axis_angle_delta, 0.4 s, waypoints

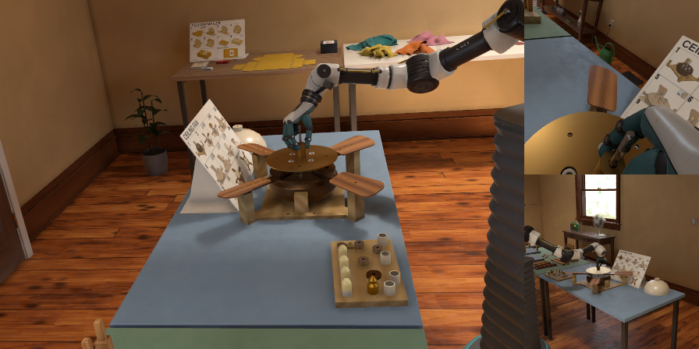R 502 -550 940, 5 34 -94, 100 -2 5, 18, tips 17 30 124, 25 61 125, 6 65 125, -10 43 56, -22 42 51. Base. Camera 1173 944 1524, -31 -87 -38, -92 37 -9

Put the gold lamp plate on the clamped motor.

position: 0.0 0.0 -0.8; gripper: 0.4; thumb: 0.2 3.6 -1.7; index: -0.4 -1.6 -0.6; middle: -0.1 -2.0 -0.9; ring: 0.0 0.0 0.0; little: 0.1 0.0 0.0
base: 0.0 0.0 0.0
